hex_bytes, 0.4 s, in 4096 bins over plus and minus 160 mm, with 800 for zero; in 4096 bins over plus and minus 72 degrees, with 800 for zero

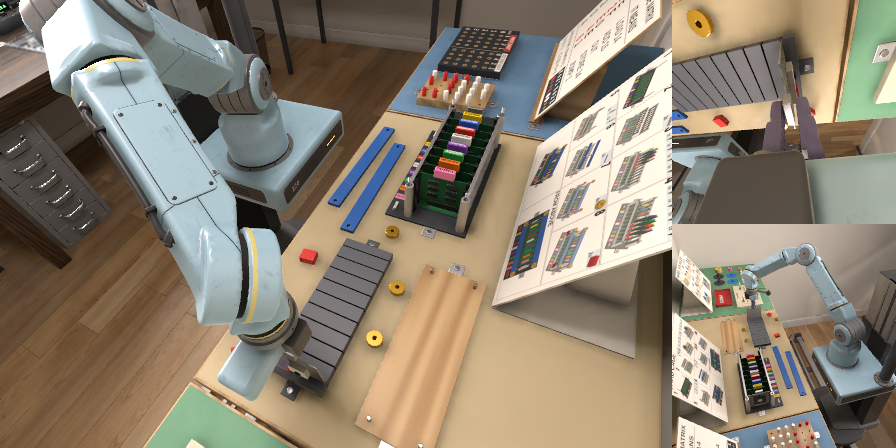R -117 469 194, 3 100 5, -46 6 -88, 13. Base. Camera 567, -9 76 65, 99 11 0

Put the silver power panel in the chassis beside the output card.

80380A80580180080EFFF800800800
